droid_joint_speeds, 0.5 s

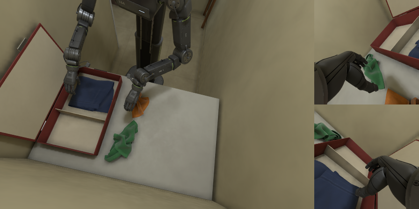R joints 14 22 -24 93 15 -48 13, 564 -164 192, 20 5 -98, 95 23 21, 62, tips 12 2 104, 18 77 105, 3 76 105, -10 77 102, -23 78 91. L joints 4 25 -27 106 -3 -56 37, 505 169 192, 20 0 -98, -98 3 -20, 62, tips 13 -2 105, 17 -77 105, 3 -76 105, -10 -76 102, -23 -76 91. Torso joints 935. Base. Camera 775 384 1097, -36 -7 -93, -43 90 10

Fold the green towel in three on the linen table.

[-0.01, 0.00, 0.00, 0.01, -0.01, -0.01, 0.01, 0.23, 0.000, 0.000, 0.000, 0.000, 0.000, 0.000, 0.000, 0.000, 0.000, 0.000, 0.000, 0.000, 0.000, 0.000, 0.000, -0.01, 0.01, 0.00, 0.01, 0.00, 0.00, 0.00, 0.22, 0.000, 0.000, 0.000, 0.000, 0.000, 0.000, 0.000, 0.000, 0.000, 0.000, 0.000, 0.000, 0.000, 0.000, 0.000, 0.000, 0.027, 0.167, 0.368]
